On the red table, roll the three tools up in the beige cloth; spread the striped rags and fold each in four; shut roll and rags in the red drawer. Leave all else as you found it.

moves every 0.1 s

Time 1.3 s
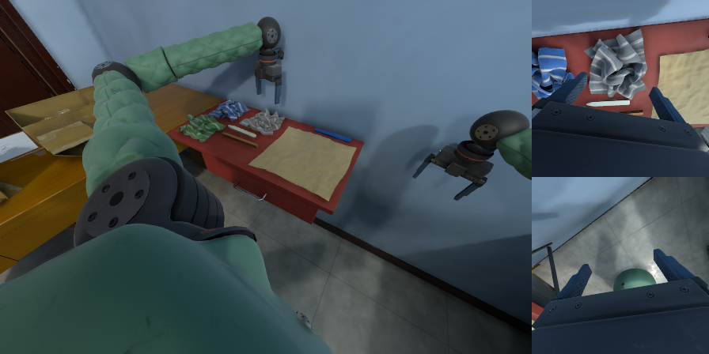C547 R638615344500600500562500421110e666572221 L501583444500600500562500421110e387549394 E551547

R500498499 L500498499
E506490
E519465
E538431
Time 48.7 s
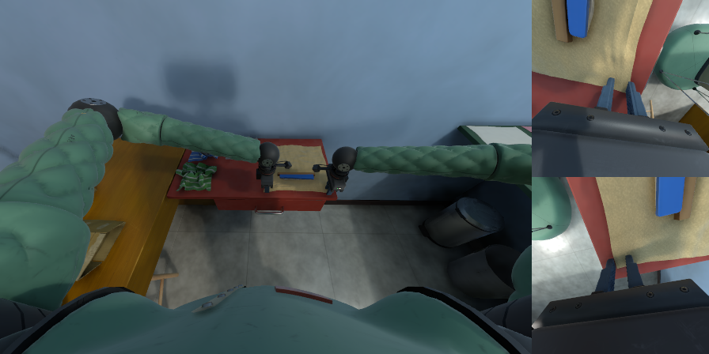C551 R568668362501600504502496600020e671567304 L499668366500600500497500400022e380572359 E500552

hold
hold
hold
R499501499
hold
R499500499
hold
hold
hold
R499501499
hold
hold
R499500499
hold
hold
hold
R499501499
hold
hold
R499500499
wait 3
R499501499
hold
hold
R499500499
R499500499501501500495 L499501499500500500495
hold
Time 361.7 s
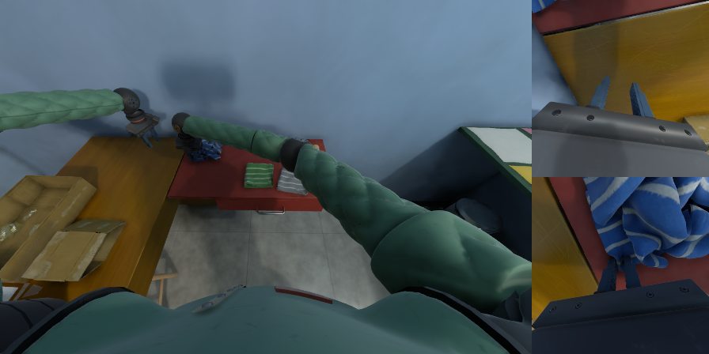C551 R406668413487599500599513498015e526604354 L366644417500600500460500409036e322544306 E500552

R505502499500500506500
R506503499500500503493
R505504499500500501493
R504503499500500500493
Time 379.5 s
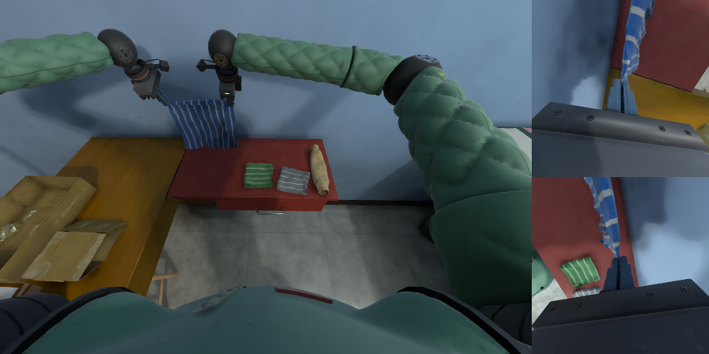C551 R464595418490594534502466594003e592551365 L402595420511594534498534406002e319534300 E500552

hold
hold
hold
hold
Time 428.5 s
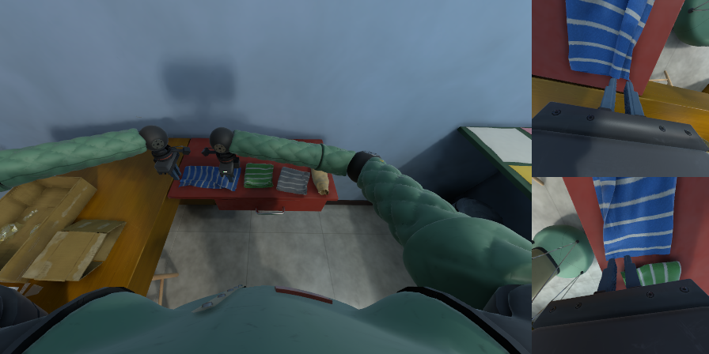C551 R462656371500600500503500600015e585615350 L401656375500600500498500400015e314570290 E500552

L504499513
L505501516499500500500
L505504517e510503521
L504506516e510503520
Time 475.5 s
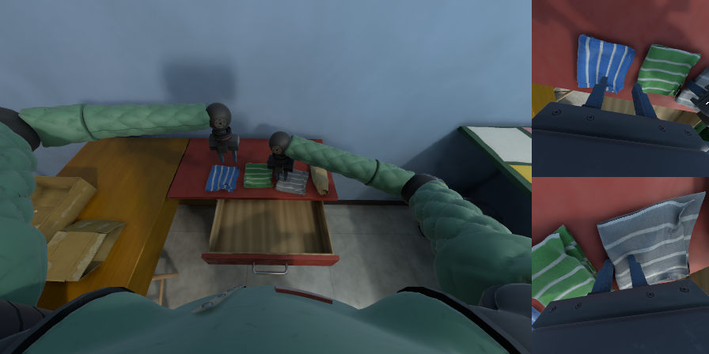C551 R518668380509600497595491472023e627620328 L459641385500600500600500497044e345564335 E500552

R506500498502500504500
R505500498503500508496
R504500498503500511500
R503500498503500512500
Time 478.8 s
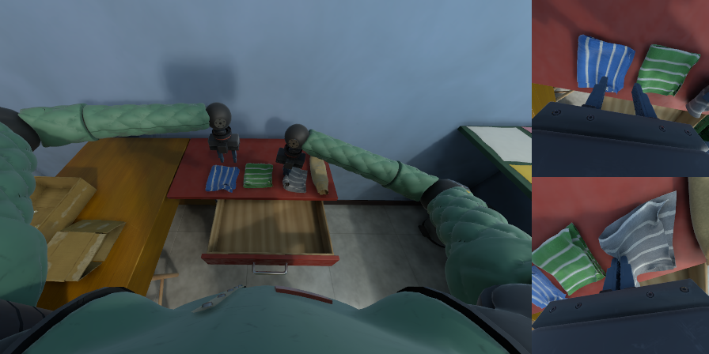C551 R522656379492600501596508473003e637617321 L459641385500600500600500497044e345564335 E500552

R507467496499497497500
R508467494500497498500
R510469490500496498500
R512472486500496498500e509485503
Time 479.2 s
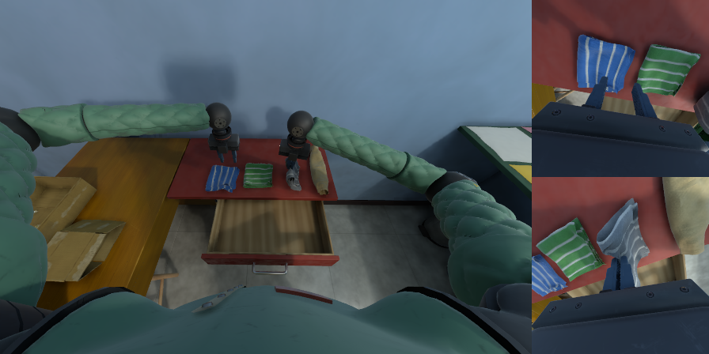C551 R525643376495600500597505478003e639611323 L459641385500600500600500497044e345564335 E500552

R513480479500495498500
R512488472500494498500
R510494468500494498500
R509496468499495499500
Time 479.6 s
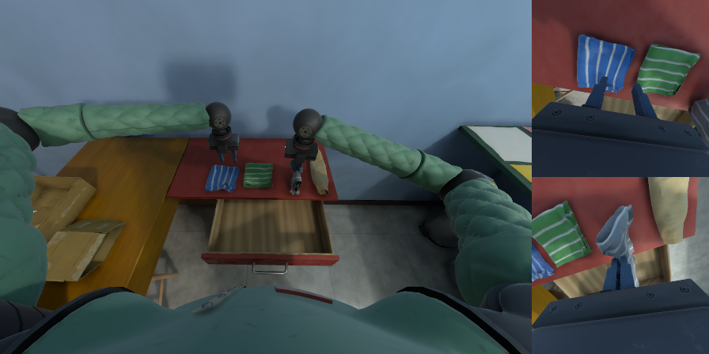C551 R529637366498600501599502485003e645607321 L459640385500600500600500497044e344564335 E500552

R508497467499495499500e513493491
R509498467500495499500e516481494
R510498467500496499500e517481493
R512500468500496499500e516490489
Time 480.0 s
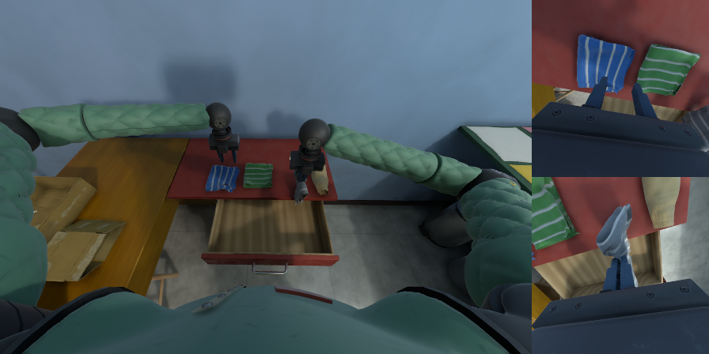C551 R533636353499600501600501492003e652602317 L459641385500600500600500497044e344564335 E500552

R513504470
R516508471499498499500
R517511474499498500500
R517514476500498500500
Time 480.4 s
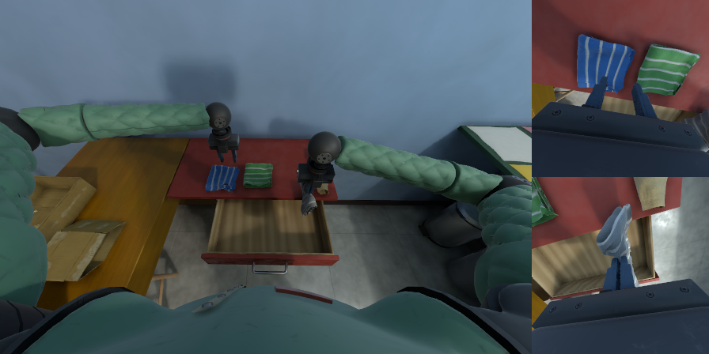C551 R539640341500600500600500495003e659601308 L459641385500600500600500497044e344564335 E500552

R518518481500498500500
R519521486
R519524491
R518526495
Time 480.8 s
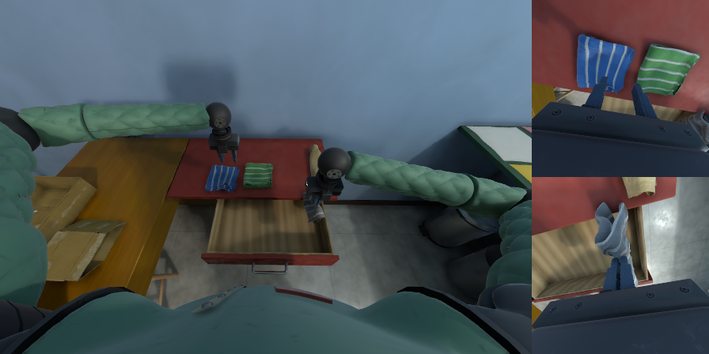C551 R546649336500600500600500497003e666600298 L459641385500600500600500497044e344564336 E500552

R516527497
R514526497
R511523498
R508517499
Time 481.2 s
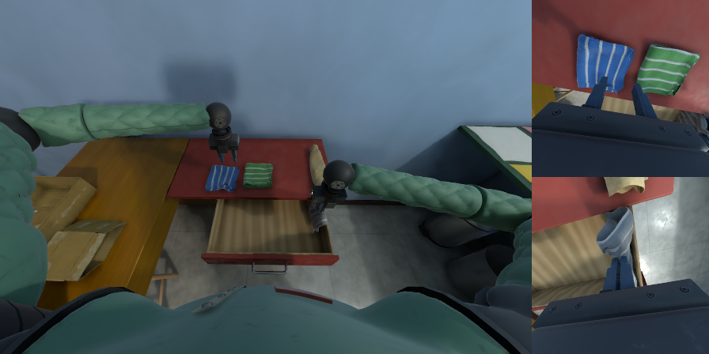C551 R552660335500600500600500497003e670601290 L459641385500600500600500497044e344564336 E500552

R504508499
hold
hold
hold
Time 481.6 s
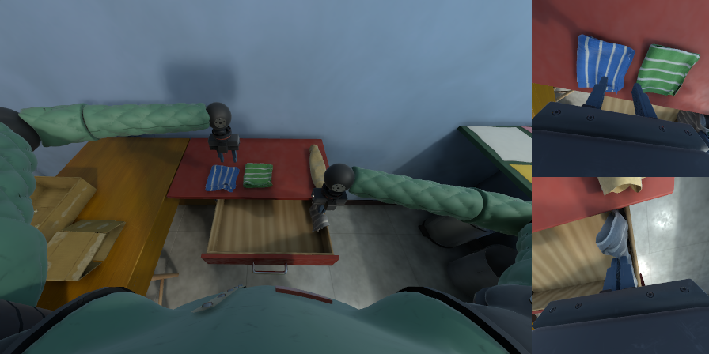C551 R554662334500600500600500497003e671601289 L459641385500600500600500497044e344564336 E500552

hold
hold
R498498499
hold
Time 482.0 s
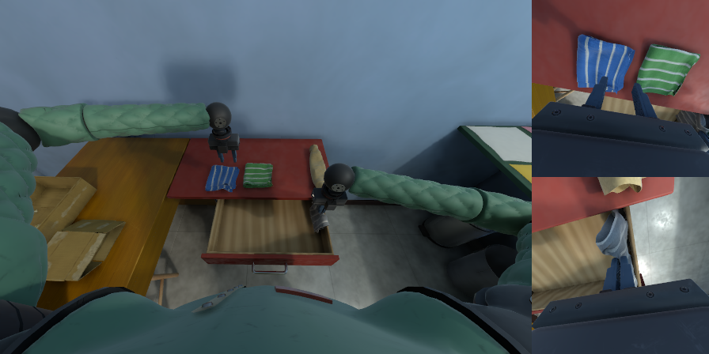C551 R553662334500600500600500497003e670601289 L459641385500600500600500497044e344564336 E500552

hold
hold
hold
hold
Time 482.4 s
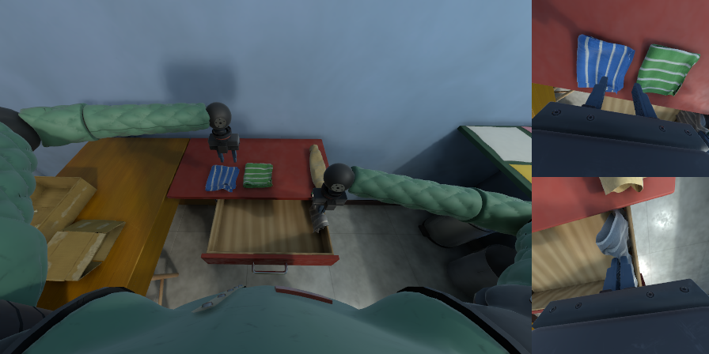C551 R553662334500600500600500497003e670601289 L459641385500600500600500497044e344564336 E500552

hold
hold
hold
hold
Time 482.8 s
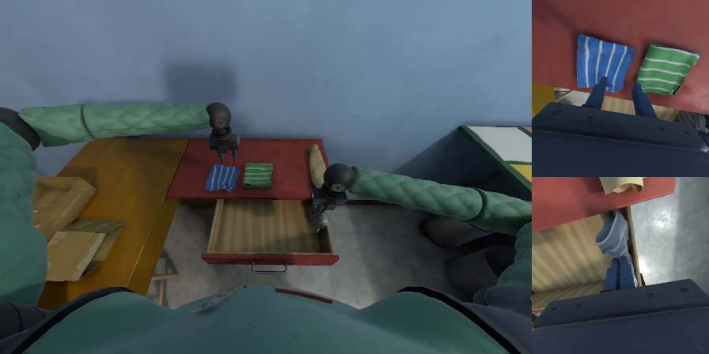C551 R553662334500600500600500497003e670601289 L459641385500600500600500497044e344564336 E500552

R500502500500499499500
R501506500500499497500
R502511500501500496500e494504507
R502515500501500494500
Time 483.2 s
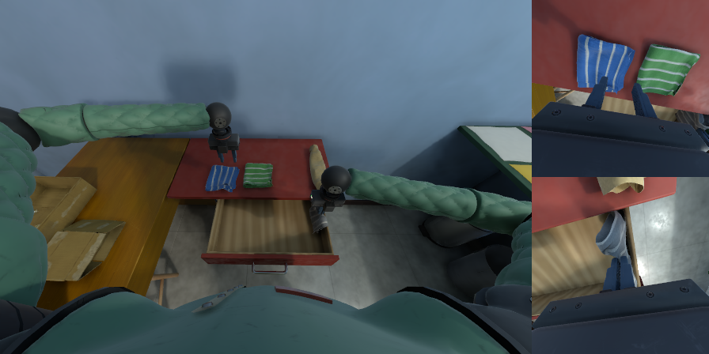C551 R554666335504600500600496497003e669602290 L459641385500600500600500497044e344564336 E500552

R499515500500500492500
R496514499500500490500
R492510500500499489500
R489509499500499489500
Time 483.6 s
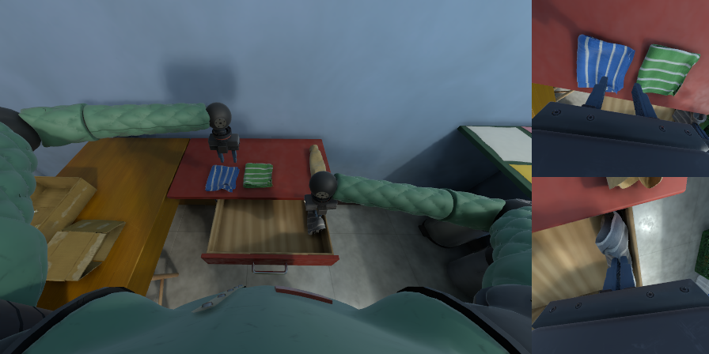C551 R552672335518598500598482498003e663608296 L459641385500600500600500497044e344564336 E500552

R488509500501500489500
R488509500501500489500
R488509500501500489500e473509529
R489509500501500489500e473499535
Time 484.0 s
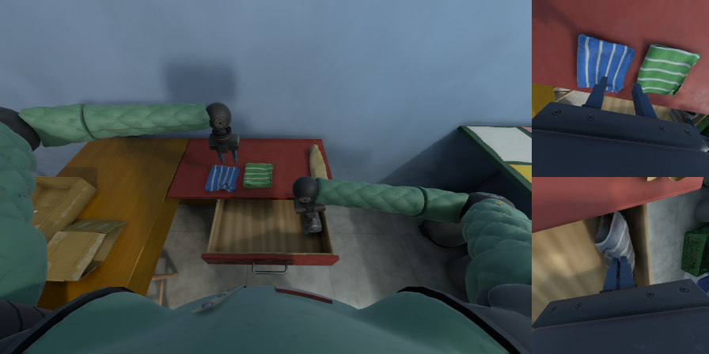C551 R547676335533595501595467498003e653615306 L459641385500600500600500497044e344564336 E500552

R489509501501499489500e473495536
R490510501501499489500e472494535
R490511501502499490500e472493534
R490511502502499490500e471492534
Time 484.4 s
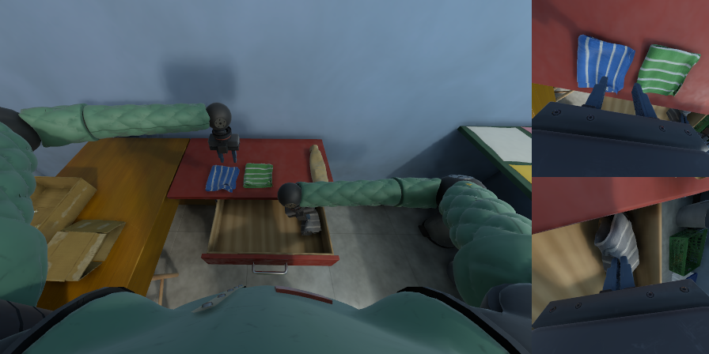C551 R543681336546588503589454498003e642612320 L459641385500600500600500497044e345564335 E500552

R491510503501499491500e471492531
R490510503502499492500e470490531
R490510504502499492500e470489530
R490510505502499492500e468488530
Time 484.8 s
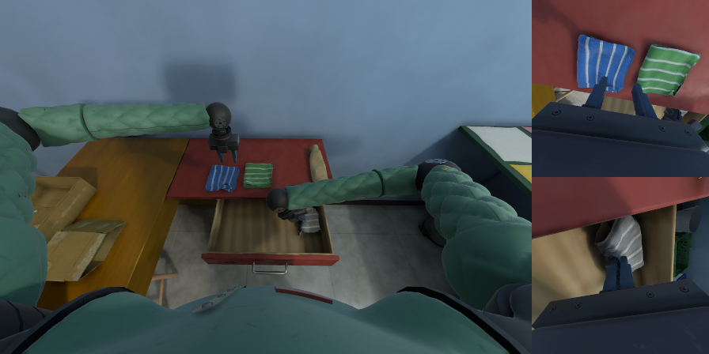C551 R539686338557582506582443498003e631608333 L459641385500600500600500497044e345564335 E500552

R490510506502499493500e468487528
R490510505502498494500e468487526
R490509505502498494500e467487525
R490509506502499494500e465486525
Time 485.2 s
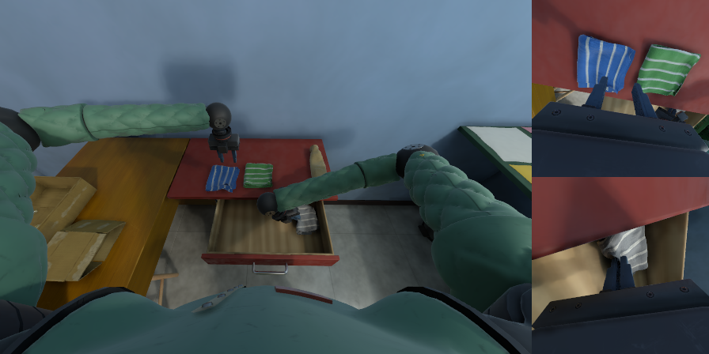C551 R535690341565576510576435498003e617603344 L459641385500600500600500497044e345564335 E500552

R490509505502499495500e466486523
R490509505501499496500e466486521
R491507504501499497500e471489516
R493505503501499498500e478492511
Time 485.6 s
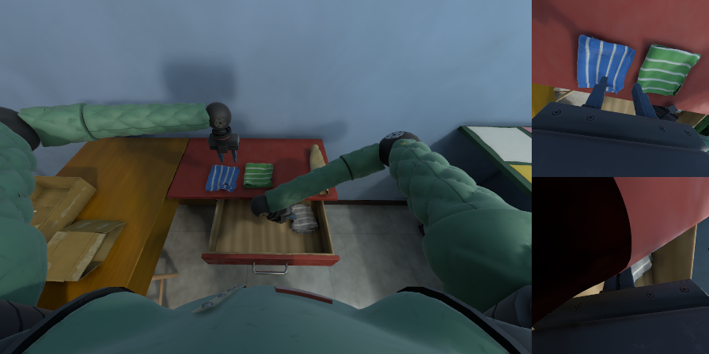C551 R531694343569572512572431498003e605597352 L459641385500600500600500497044e345564335 E500552

Re487496506
hold
R501498499500500500500
hold
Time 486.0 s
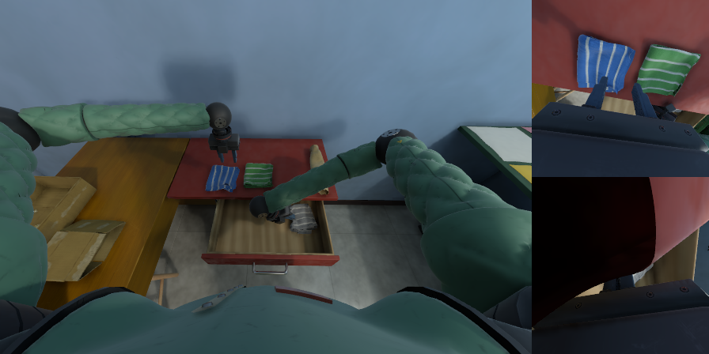C551 R531694343569571512572431498003e602596354 L459641385500600500600500497044e345564335 E500552

hold
hold
R501500499
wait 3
R499498499e494497503
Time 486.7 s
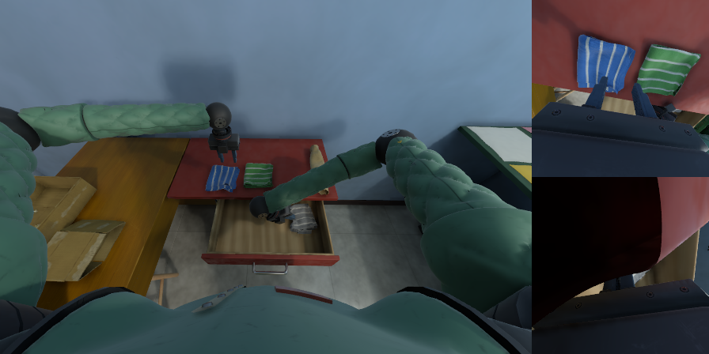C551 R531695343569571512572431498003e602596354 L459641385500600500600500497044e345564335 E500552

R497498499500500500517e489493506
R496497500
R497497500
hold
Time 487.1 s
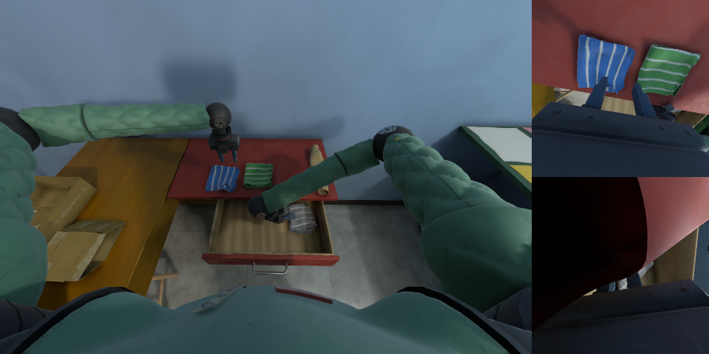C551 R529694343569571512572431498020e600594356 L459641385500600500600500497044e345564335 E500552

hold
hold
R496497499e491496504
R492495499e484491508
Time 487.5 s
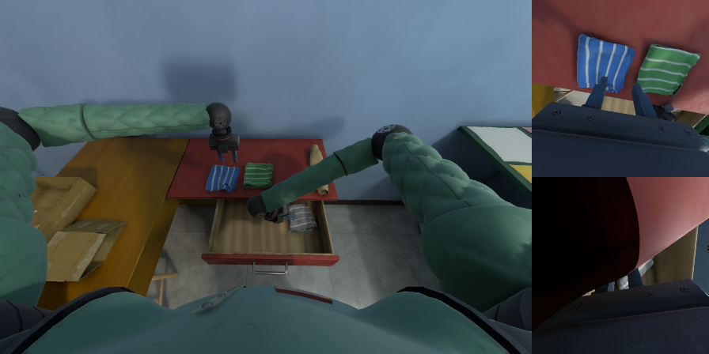C551 R528694343569571512572431498020e598594356 L459641385500600500600500497044e345564335 E500552

R486492499e477487511
R483490499e477489510
R482489498e479493507
R483489497e480492507
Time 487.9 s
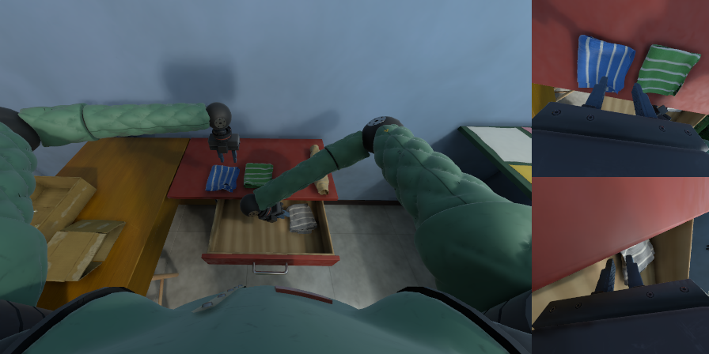C551 R521690343569571512572430498020e591589360 L459641385500600500600500497044e345564335 E500552

R488485495500500504500e492486506
R493482494500500509503
R498481493500500512500
R499481493500500512504
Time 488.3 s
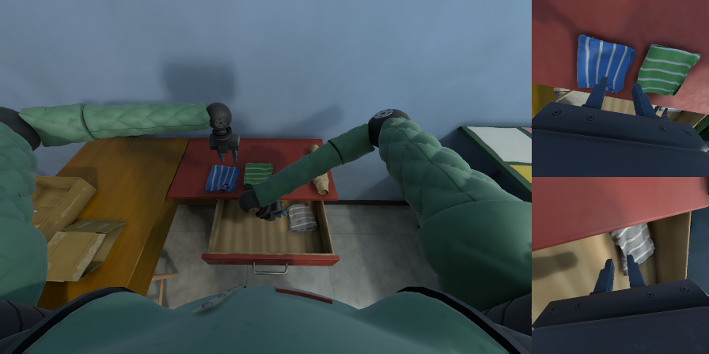C551 R518683341560579513580440498024e593583361 L459641385500600500600500497044e345564335 E500552

R500484493500500510500
R500489495500500507500
R500494498
R500497499
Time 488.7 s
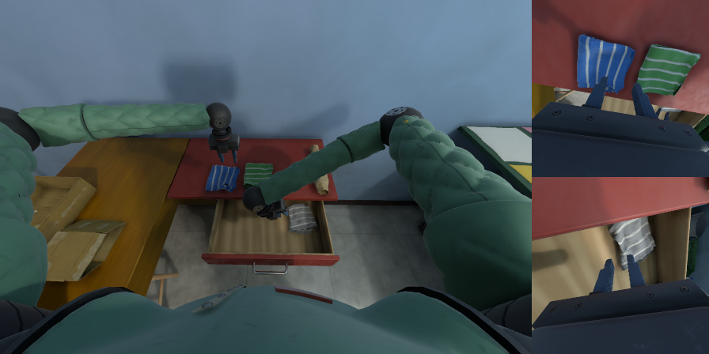C551 R518680339553584513585447498024e599581360 L459641385500600500600500497044e345564335 E500552

hold
hold
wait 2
R501499499
R502499499
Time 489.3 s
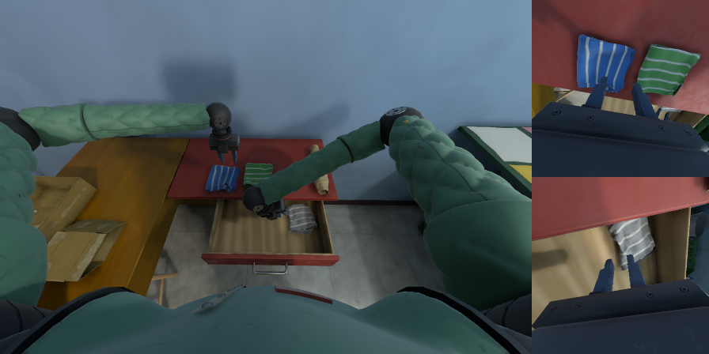C551 R518680339553584513585447498024e599581360 L459641385500600500600500497044e345564335 E500552

hold
R501499499
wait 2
R504493497500500503500 L504500499
R508487495499501506503 L507502499
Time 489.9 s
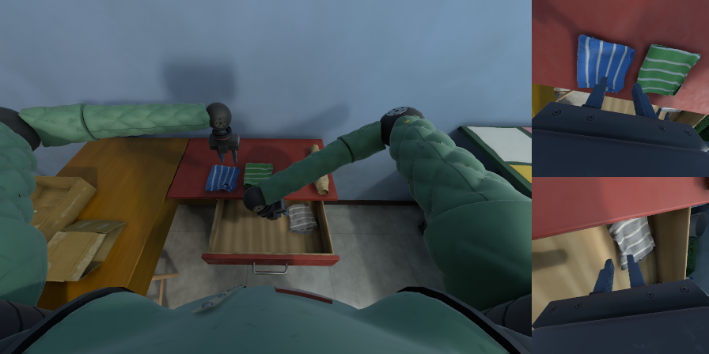C551 R518679339552584513585448498024e601580359 L459641385500600500600500497044e346564335 E500552

R514480493498501510500 L510504499
R517476491497501513505e548481485 L512506500500500500503
R520475491497501514500 L513507500
R521475492497502515503 L514508500
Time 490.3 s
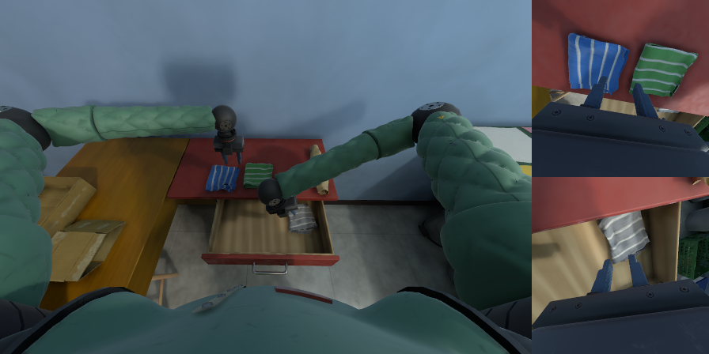C551 R524670336537592509593463498029e619574353 L464644385500600500600500497047e349566338 E500552

R523477493497502515500 L514509500e514506511
R525478494497501514503 L513509500
R527480496498500513500 L513508499
R528481496498500513503 L513510499
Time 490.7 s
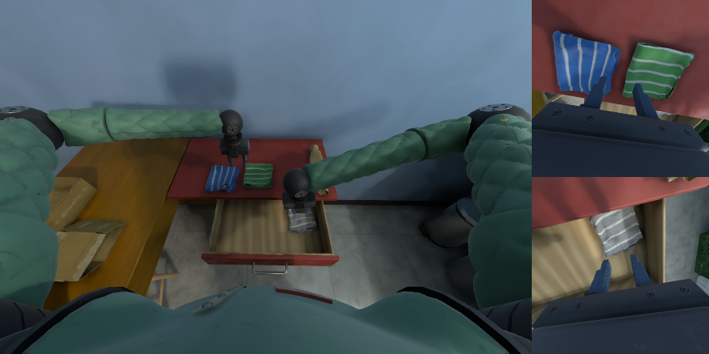C551 R534661334518598505598482498035e643568338 L469648385500600500600500497047e353568341 E500552

R529482497497501512500e553483454 L512512500500500497500
R527483499497501510500 L510514500500500495500
R522486501497500508500 L507513500500500494500
R516490501498500505500 L504511500501500494500
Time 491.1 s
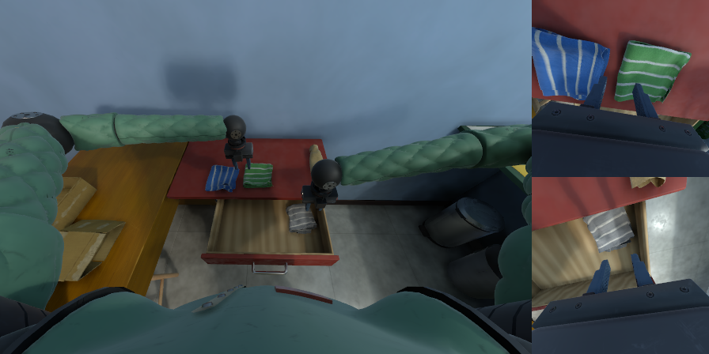C551 R545655334502600501600498498038e662561319 L473654385506600500600494497047e354573342 E500552

R508494501499500502500 L501506500
R502497501500500500503
R499499500500500500500
hold
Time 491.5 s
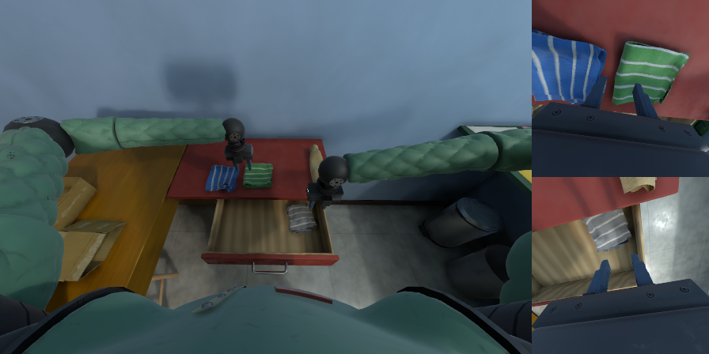C551 R547653334500600501600500498041e665560315 L473656386509600500600491497047e353574341 E500552

hold
hold
hold
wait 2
R498499499 L498499499
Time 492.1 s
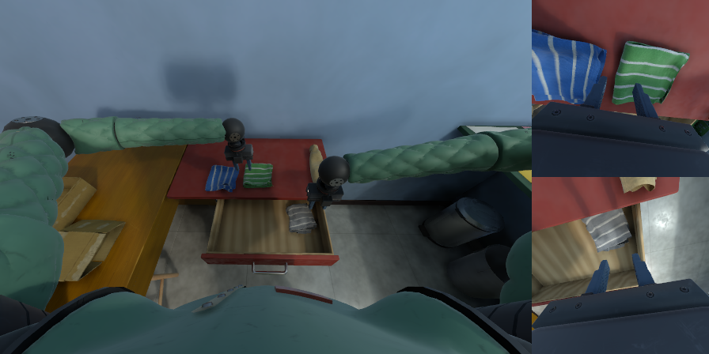C551 R547653334500600501600500498041e665560315 L473656386509600500600491497047e353574341 E500552

hold
R498499499
L499498499
hold
L499499499
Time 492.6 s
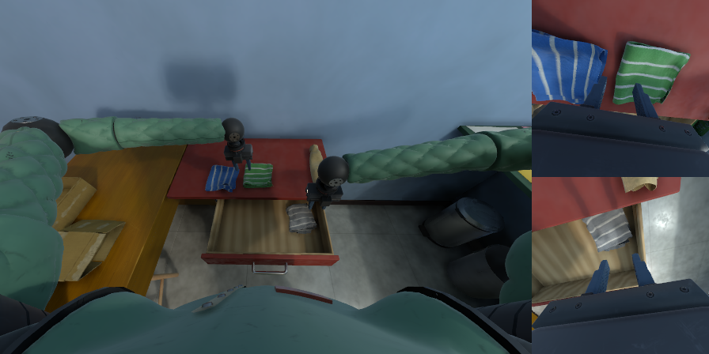C551 R547654334500600501600500498041e665560316 L473656386509600500600491497047e353574341 E500552

L500502499
L500506499
L500511499e505505503
L499514499e506506503
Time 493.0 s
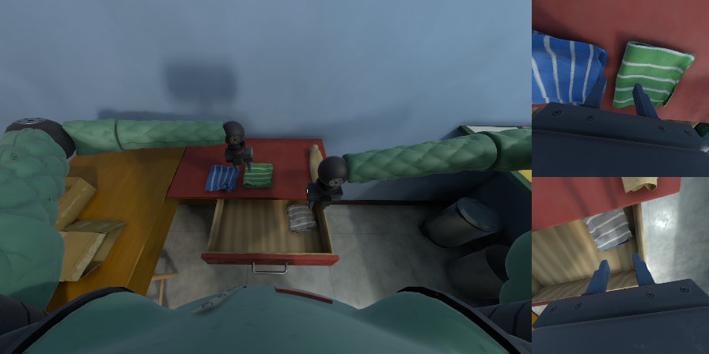C551 R547654334500600501600500498041e665560316 L473659386509600500600491497047e353575341 E500552

L500515499
L500515499
L500513498
L500510498
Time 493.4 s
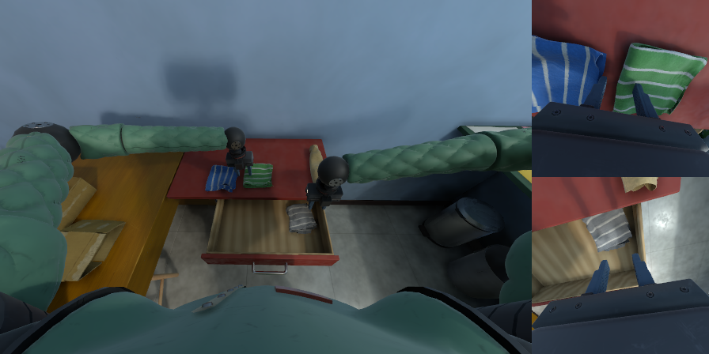C551 R547654334500600500600500498041e665560316 L473666385509600500600491497047e354578341 E500552

hold
hold
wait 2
L499499499
L499501499
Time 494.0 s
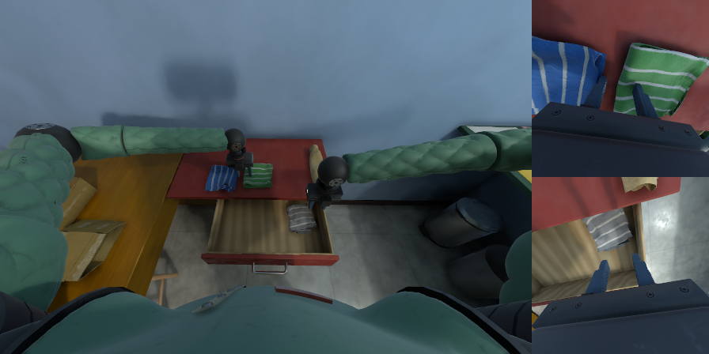C551 R547654334500600501600500498041e665560316 L473667385509600500600491497047e354579341 E500552

L500503499
L500504499
L500503499499500500486
L502503499499500499500
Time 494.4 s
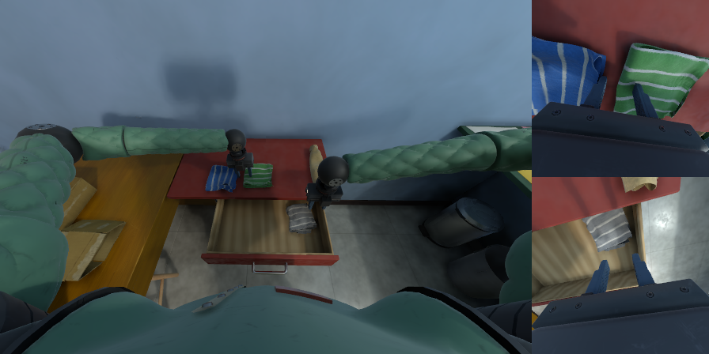C551 R547654334500600501600500498041e665561316 L473667386508600500600492497047e355580341 E500552

L505502499500500497480
L506501499
L505500499500500499495
L504500499499500502500
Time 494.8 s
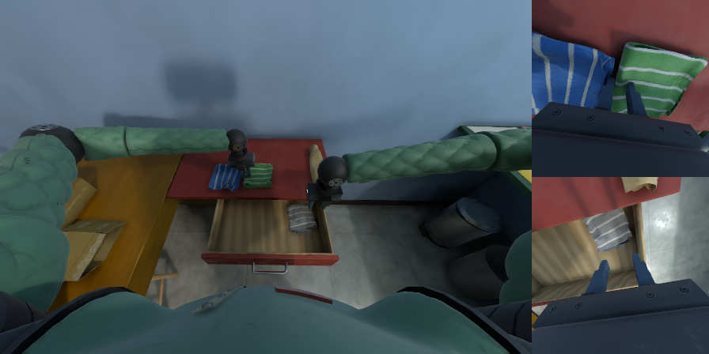C551 R547654334500600500600500498041e665560316 L475667386510600500599490497022e356580342 E500552

L503500498500500506496
L503500498500500509500
L503499499500500512500
L501499499500500513500
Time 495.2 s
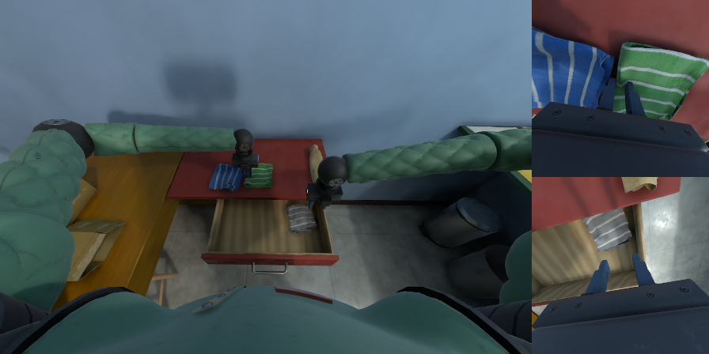C551 R547654334500600501600500498041e665560316 L476667386498600500600502497018e362579347 E500552

L501500499500500512500
L501501499500500508500
L502503499500500504491
L501503498500500501491
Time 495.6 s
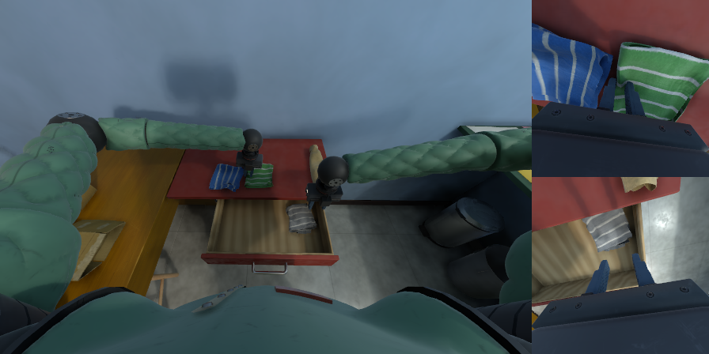C551 R547654334500600501600500498041e665560316 L477667386486599501599514497017e368578351 E500552

L500502498500500500491
L500502499500500500495
L500502499500500500495
L499503499
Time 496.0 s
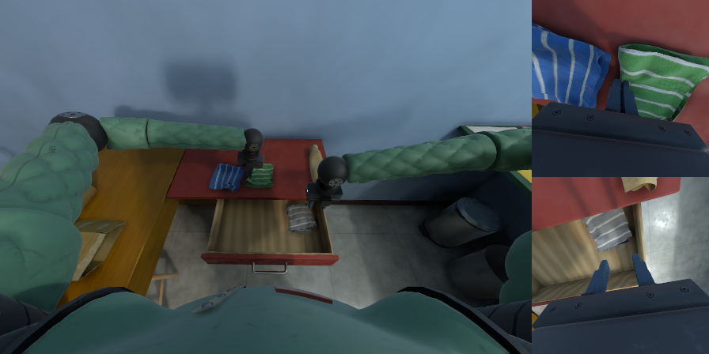C551 R547654334500600501600500498041e665561316 L478667386486599501599514497003e369578351 E500552

hold
L498501499
hold
L499501499500500500490
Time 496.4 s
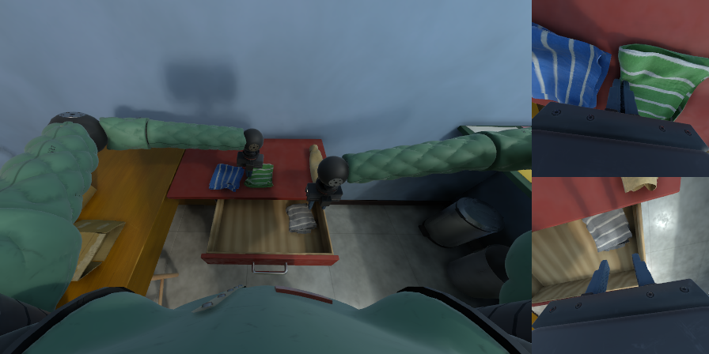C551 R547654334500600500600500498041e665560316 L478666385486599500599514497003e369578351 E500552

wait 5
L498502499
hold
hold
hold
L498500499500500496500
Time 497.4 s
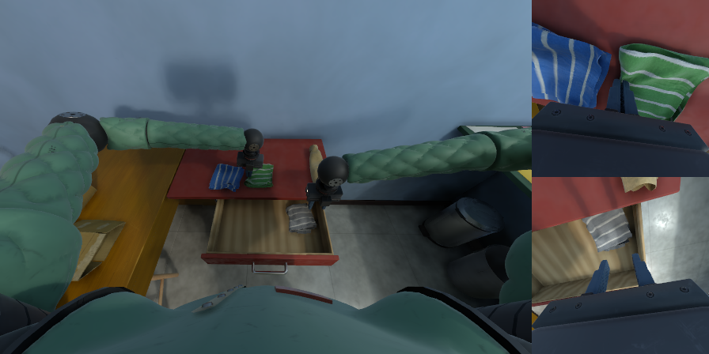C551 R547654334500600501600500498041e665560316 L478666385486599500599514497003e369578351 E500552

L498497499500500492500
L498493499500499487500
R499498499 L499488499500499484500
L501483499500500482500
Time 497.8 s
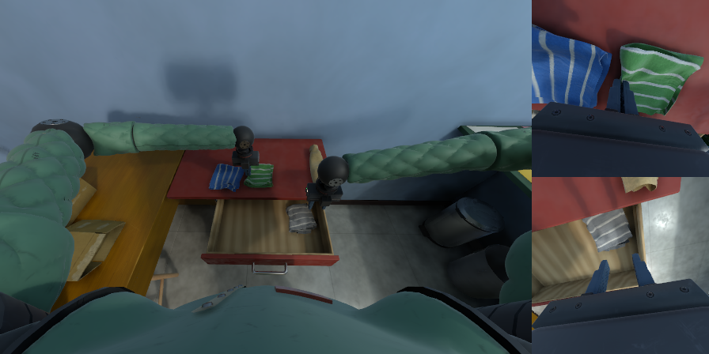C551 R547653334500600500600500498041e665560316 L478663385505600500600495498003e360579345 E500552

L502481499500500481500
L503478498500500482500e477503481
L504475497500500482500e479501482
L505472495500500482500
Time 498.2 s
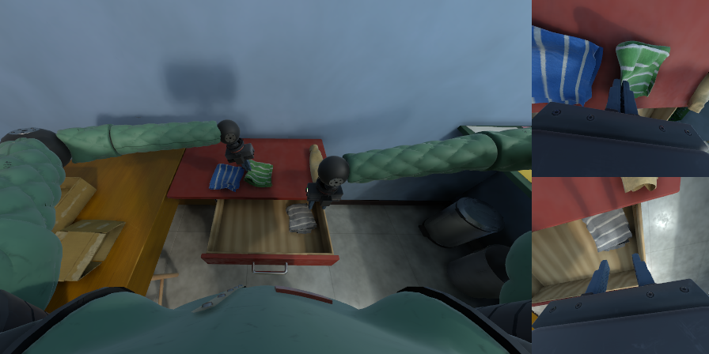C551 R547653334500600501600500498041e665560316 L479654385530595500595470498003e350580337 E500552

L506471491500500482500
L508473488500500482500
L509477484500500482500
L511481479500500482500
